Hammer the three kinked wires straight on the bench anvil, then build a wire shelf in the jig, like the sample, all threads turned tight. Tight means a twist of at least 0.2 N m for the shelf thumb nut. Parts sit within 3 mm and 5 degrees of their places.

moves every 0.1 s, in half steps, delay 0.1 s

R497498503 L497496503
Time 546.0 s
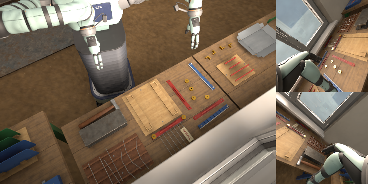C565 R453669369500600500524500403081t513490603i518589604m503590605e378615367 L561681406500600500476500597081t513510603i518411604m503411605e564667496

R497490503e500488506 L497490503e500486503
R497474503499500499500e498460518 L497474503499500499500e498460510
R497458506e496438528 L497458506e499436514
R495448507e496432531 L495448507e499424514
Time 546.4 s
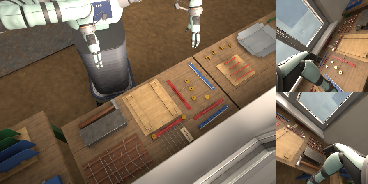C565 R453664370500600500524500403081t513490603i518589604m503590605e377607371 L561675406500600499476501597081t513510603i518411604m503411605e563659498

R496444504e494434529 L496444504e501426507
R497448500e497440524 L497448500e501432504
R497458497e499446520 L499454499e501438504
R499462496e501448518 L500460497e501440504
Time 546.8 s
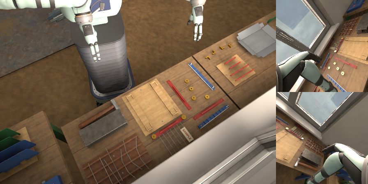C565 R453654370500600500524500403081t513490603i518589604m503590605e376596375 L561665407500600500476501597081t513510603i518411604m503411605e563647499

R499470499e505454514 L499468499e501446504
Re505472509 L497484500500500500500e500468503
R497496500500500500500
hold
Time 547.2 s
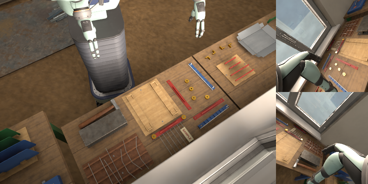C565 R453650370500600500524500403081t513490603i518589604m503590605e376586379 L561661407500600500476500597081t513510603i518411604m503411605e563636500

L499496499500500500500
hold
L496494504
B504498504
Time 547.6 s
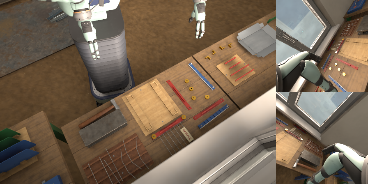C565 R453649369500600500524500403081t513490603i518589604m503590605e376586379 L561661406500600500476500597081t513510603i518411604m503411605e563636500

B514493513
B526487524
B538482534
B547479542
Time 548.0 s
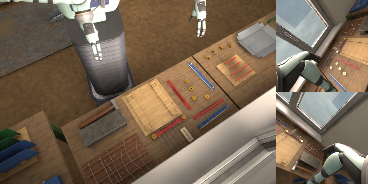C565 R457649364500600499529499404081t513490603i518589604m503590605e378586370 L563661406500600499471501596081t513510603i518411604m503411605e561635498

B552476547
B553475548
B553476548
B549478544
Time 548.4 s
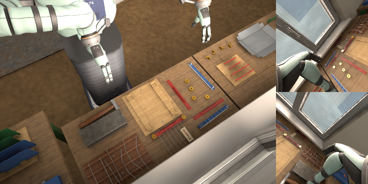C565 R469650338500600500544500410081t513490603i518589604m503590605e392586332 L567661397500600500456500590081t513510603i518411604m503411605e549636490

B541481537
B531486528
B519491518
hold
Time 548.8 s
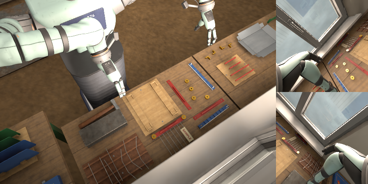C565 R478650326500600500552500414081t513490603i518589604m503590605e400586315 L570661394500600500448500586081t513510603i518411604m503411605e544636486

hold
hold
R499498501
hold
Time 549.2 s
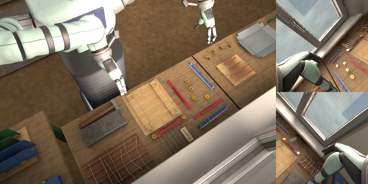C565 R478649329500600499552499415081t513490603i518589604m503590605e402586313 L570661397500600499448501585081t513510603i518411604m503411605e543636486

hold
hold
hold
hold
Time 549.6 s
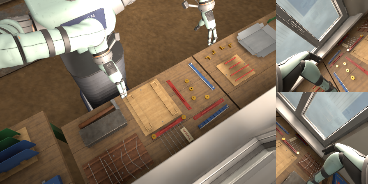C565 R478650327500600500552500415081t513490603i518589604m503590605e401586313 L570661395500600500448500585081t513510603i518411604m503411605e544636485

hold
hold
R500502500504500499500
R504508507510502496500
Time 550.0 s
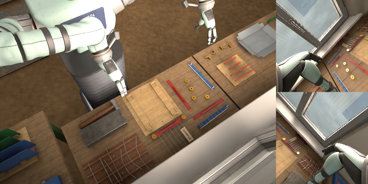C565 R478649328500600500552500415081t513490603i518589604m503590605e402586313 L570661395500600500448500585081t513510603i518411604m503411605e543636485

R512514519516502494500
R521520529525504488500
R528526540535506485500
R532530550545508484500e518556473
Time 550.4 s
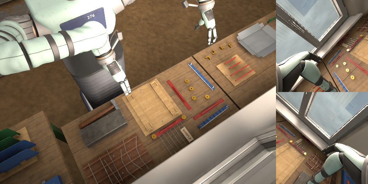C565 R483654333507599516550510414081t513490603i518589604m503590605e403591310 L570661395500600500448500585081t513510603i518411604m503411605e543636485

R537530556556512481500e516568470
R541526563565516479500e517584468
R545516567576522480500e514598468
R546504566587528480500
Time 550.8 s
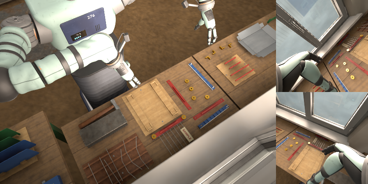C565 R494660349526575560543547423081t513490603i518589604m503590605e408611302 L570661395500600500448500585081t513510603i518411604m503411605e543636485

R547490557596534481500
R547476543607540484500e495638486
R545466529621544487500e489646497
R536458516636544490500e481656512
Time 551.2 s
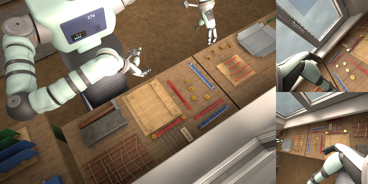C565 R506654360554509584534589469081t513490603i518589604m503590605e408640299 L570661395500600500448500585081t513510603i518411604m503411605e543636485

R524452503650540493500e473662527
R508450488657536495500e470654544
R496460471659532496500e466640555
R485476451656528496500e467626565
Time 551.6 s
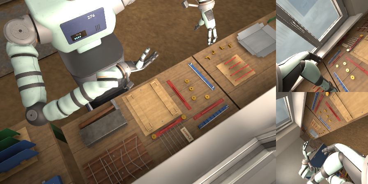C565 R510642356571435526540568561081t513490603i518589604m503590605e402671307 L570661395500600500448500585081t513510603i518411604m503411605e543636485

R476498432652528497500e467616573
R469528418651530500500e465610583
R459558410649530500500e463598590
R450588413643534500500e464586595
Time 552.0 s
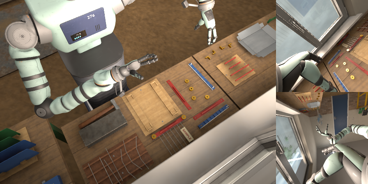C565 R504648335567457440558479579081t513490603i518589604m503590605e394694323 L570661395500600500448500585081t513510603i518411604m503411605e543636485

R441612429636538501500e464574597
R433630450626540502500e467560598
R425638471616542503500e467550598
R421636493606544507500e473540595
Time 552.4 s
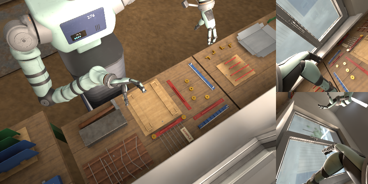C565 R489679322544534417572432511081t513490603i518589604m503590605e386707344 L570661395500600500448500585081t513510603i518411604m503411605e544636485

R420626513594544509500e477530591
R419612527583542511500e477522585
R422596539570538512500e482516578
R429578543560534513500e485512570
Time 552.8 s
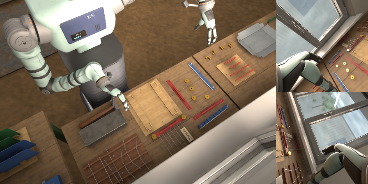C565 R471706328518582445570450449081t513490603i518589604m503590605e380712362 L570661395500600500448500585081t513510603i518411604m503411605e544636485

R437562544550530514500e490508563
R446546541539526513500e493504552
R454534536531520510500e495502542
R468522527522514507500e497500532
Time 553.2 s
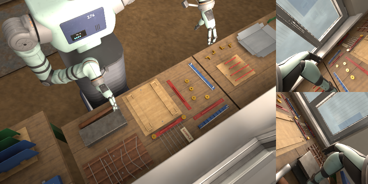C565 R459718338502596471561476424081t513490603i518589604m503590605e377713373 L570661395500600500448500585081t513510603i518411604m503411605e544636485

R478512517514510506500e500500521
R487506509
R496500504
hold
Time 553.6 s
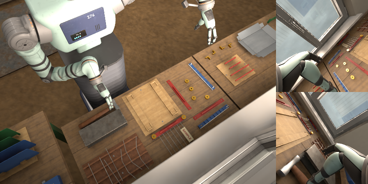C565 R456720340498597477558483420081t513490603i518589604m503590605e376713376 L570661395500600500448500585081t513510603i518411604m503411605e544636485

hold
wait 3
R496496501
hold
hold
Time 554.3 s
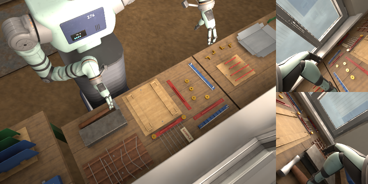C565 R456720340498597477558483420081t513490603i518589604m503590605e376713376 L570661395500600500448500585081t513510603i518411604m503411605e544636485

hold
R497514500t500505501i500495501m500495500
R497532500t500510501i500490501m500489500
R497544500t500511501i500488501m500488500
R499552499501500499500t500512500i500489500m500488500
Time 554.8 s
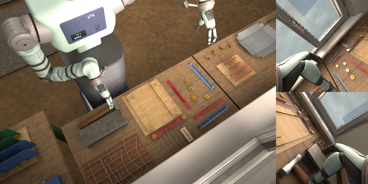C565 R456725340498597477558483420072t513497605i518581606m503582605e373713375 L570661395500600500448500585081t513510603i518411604m503411605e544636485

R497554500t500512500i500489500m500488500e480496481
R497552500t500504500i500499500m500496500e483496481
R497542500t500510500i500494500m500496500e488498487
R497530500t500502500i500499500e493500493
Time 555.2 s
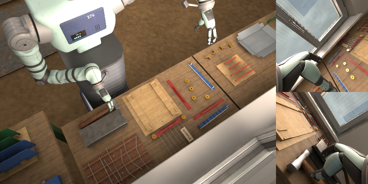C565 R456736340498597478558483420051t513508605i518571606m503571605e370712372 L570661395500600500448500585081t513510603i518411604m503411605e544636485

R499516501t500503500i500496500m500496500e499500496
Rt500507499i500495499
Rt501519496i500487498m500494498
Rt502528492i500482496m500490497
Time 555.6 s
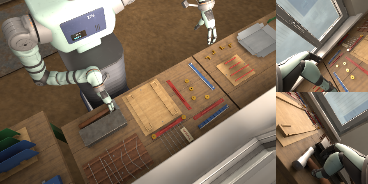C565 R456740340498597478558483420042t513513605i518567605m504568605e369712370 L570661395500600500448500585081t513510603i518411604m503411605e544636485

Rt500493501i500504501m500501501
Rt499484503i500510502m500504502
hold
hold
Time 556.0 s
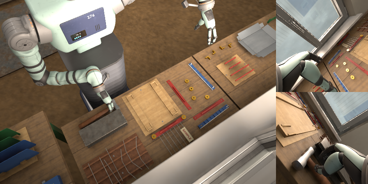C565 R456740340498597478558483420032t513520604i518563605m503565605e369712370 L570661395500600500448500585081t513510603i518411604m503411605e544636485

hold
R500514503
R500528503499502499500
R499528501
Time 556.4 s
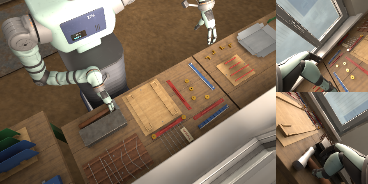C565 R456743340498597478558483420041t513512604i518566606m503566605e369712370 L570661395500600500448500585081t513510603i518411604m503411605e544636485

R499524501
R499514501
hold
R497498500
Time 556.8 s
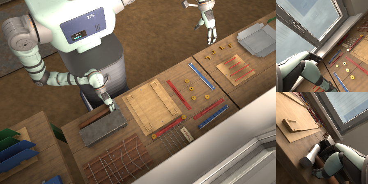C565 R456747341499597477557482420041t513512604i518566606m503566605e369712370 L570661395500600500448500585081t513510603i518411604m503411605e544636485

hold
Rt500504500i500497500m500497500
Rt500506500i500495500m500495500
Ri500494500m500495500
Rt500505500i500494500m500494500
Rt500504500i500494500m500494500
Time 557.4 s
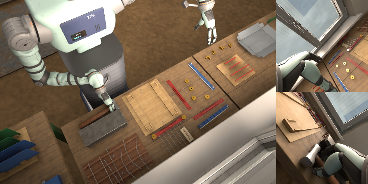C565 R456747341499597477557482420031t513517604i518561606m504561605e368712370 L570661395500600500448500585081t513510603i518411604m503411605e544636485

Rt500504500i500494500m500494500
Rt500504500i500494500m500494500
Rt500504500i500494500m500494500
Rt500504500i500498499m500500499
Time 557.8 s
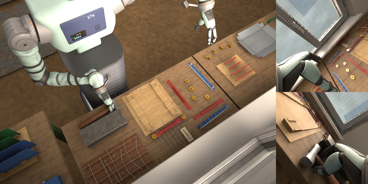C565 R456747341499597477557482420021t513521605i518555606m504556606e368712370 L570661395500600500448500585081t513510603i518411604m503411605e544636485

Rt500501500i500497499m500498499
Rt501512496i500491497m500495498
Rt502524491i499483494m500490496
Rt503531486i499479491m500488495
Le503514497
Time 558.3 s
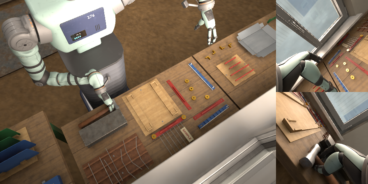C565 R456748341499597477557482420015t513524604i517551605m503552605e368712370 L570661395500600500448500585081t513510603i518411604m503411605e544636485

Le506526492
R499494501i503480491m501491496 L496496498e507524493
R499480501i503479491 L485502487499506501500e506516489
R499460499 L473508470496514501500
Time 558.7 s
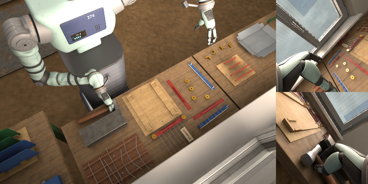C565 R456747341499597477557482420014t515525604i519551605m503551605e368712370 L569661395500600500448500586081t513510603i518411604m503411605e544640484

R497438500t501530486i495482491m501489495e508498506 L460516453494524503500
R497420503 L448522439493530504500
R500410503 L441526432491532505500
R500408500500498500500t505530486i491485493m500488495 L440528431488534505500
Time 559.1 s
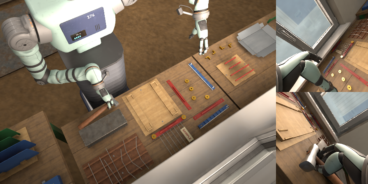C565 R456730341499597478557482420013t511524604i525547604m504553605e372713374 L559667381496600496468503595081t513510603i518411604m503411605e549637477

R501408499497490500500e534504504 L440526428488534505500e526486455
R506414497497482500500e532504490 L441526429490534507500e528494445
R509440495500474500500t509529487i500481491e520502477 L441526429490534507500e528526439
R512472495500466500500e498498459 L441526429488534505500e527564432
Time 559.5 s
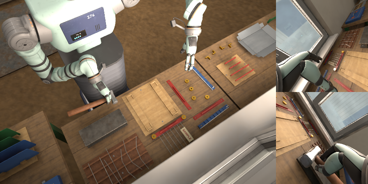C565 R458715340501597477565482426012t513526604i514551605m503550605e377713374 L548673367491599491490508599081t513510603i518411604m503410605e553635469

R512488495500462500500t504529487i501479491m501492497e485496448 L440526428488534505500e522584423
R512492495500462500500 L438526426490534507500e514586417
R512494495500464500500 L438526426490534507500e504582412
R512494495500464500500 L440526428488534505500e496574412
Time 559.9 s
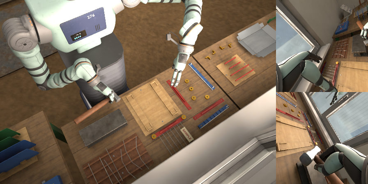C565 R461713339507597478583482447012t515526604i516551605m504550605e375712364 L535679351484598487515515598081t513510603i518411604m503410605e558651452

R510494493500462500500 L440526431490532504500e490566415
R510494493500462500500t501528487i501479490m500492496 L444524435491530505500
R512492495501464499500 L456516448493524504500
R512492495501464499500 L469510466494516503500
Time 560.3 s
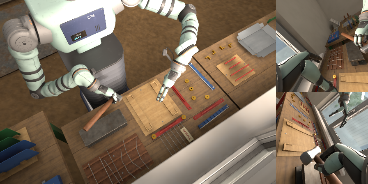C565 R465712337513597481596482477012t514526604i518551605m503551605e372708347 L522686335476596485539523589081t513510603i518411604m503410605e556666430

R512492495500462500500 L482506484496508501500
R512494495500462500500 L492500497
R512494495500464500500
R513492494500464500500 L499496501500500500500
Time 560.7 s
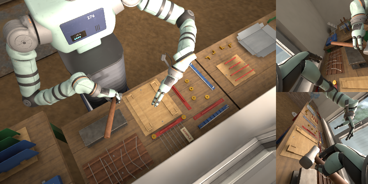C565 R467712336518597485598483501012t513526604i519551605m503551605e370703337 L519687332475596485542525587081t513510603i518411604m503410605e555668428

R513492494501462499500
R513494494501462499500
R513494494500464500500
R513492494500464500500
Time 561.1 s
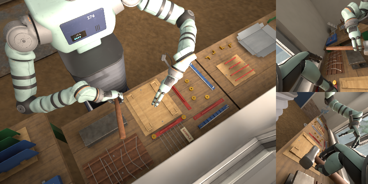C565 R471711335521597491594482529012t512526604i519550605m503551605e371695326 L519687332475596485542525587081t513510603i518411604m503410605e555668428

R513492494500462500500
R514492495500462500500
R513492494500464500500m501489495
R512492495500464500500
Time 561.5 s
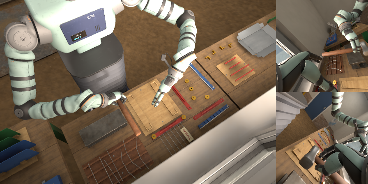C565 R475710333523597498580482558012t512526604i519550605m504551605e377687316 L519687332475596485542525587081t513510603i518411604m503410605e555668428

R512492495500462500500
R513492494500462500500
R514492495500464500500
R513492496500464500500t505528487e544488492
